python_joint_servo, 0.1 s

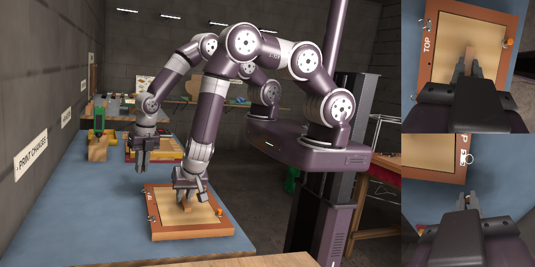R joints -15 55 6 81 -7 37 -89, 531 -82 961, 3 -7 -100, 94 34 1, 13. L joints -2 47 22 103 -100 -32 14, 410 60 921, 1 -52 -85, -100 0 0, 19. Torso joints 820. Base. Camera 604 846 1310, -27 -94 -22, -96 26 10
right.servo_j([-0.259, 0.964, 0.110, 1.415, -0.127, 0.641, -1.553])
right.gripper.move(0.013)
left.servo_j([-0.035, 0.822, 0.382, 1.800, -1.747, -0.560, 0.252])
left.gripper.move(0.019)
torso.move(0.820)
base.move(0.000, 0.000, 0.000)

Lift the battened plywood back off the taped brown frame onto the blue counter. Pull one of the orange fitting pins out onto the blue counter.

right.servo_j([-0.248, 1.039, 0.136, 1.373, -0.295, 0.598, -1.431])
right.gripper.move(0.000)
left.servo_j([-0.038, 0.836, 0.390, 1.789, -1.735, -0.557, 0.240])
left.gripper.move(0.000)
